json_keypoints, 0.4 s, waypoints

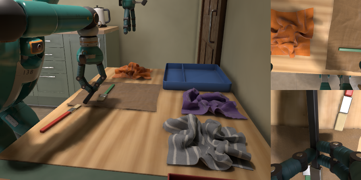R 437 -126 66, 0 0 -100, -100 -9 0, 0, tips 0 -8 144, 12 9 145, -12 9 145. L 509 201 242, 0 0 -100, 0 -100 0, 126, tips 0 75 145, 12 -74 147, -12 -74 147. Base. Camera 710 -861 318, -15 93 -32, 99 16 -1
{"right": {"points": [436.3, -126.3, 185.8, 446.5, -125.0, 65.8, 426.5, -126.7, 65.7], "thumb": [0.0, -8.3, 143.9], "index": [11.5, 8.6, 145.0], "middle": [-11.5, 8.6, 145.0]}, "left": {"points": [509.5, 201.0, 362.1, 509.5, 128.0, 242.0, 509.5, 274.1, 242.1], "thumb": [0.0, 75.1, 145.5], "index": [11.5, -74.1, 146.5], "middle": [-11.5, -74.1, 146.5]}, "base": [0.0, 0.0, 0.000]}

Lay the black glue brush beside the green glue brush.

{"right": {"points": [434.4, -57.4, 177.6, 444.2, -55.7, 57.6, 424.2, -56.4, 57.6], "thumb": [0.0, 0.8, 139.5], "index": [11.5, 3.3, 142.6], "middle": [-11.5, 3.3, 142.6]}, "left": {"points": [509.4, 201.1, 362.0, 509.4, 128.1, 242.1, 509.4, 274.2, 242.0]}, "base": [-0.1, 0.0, 0.000]}
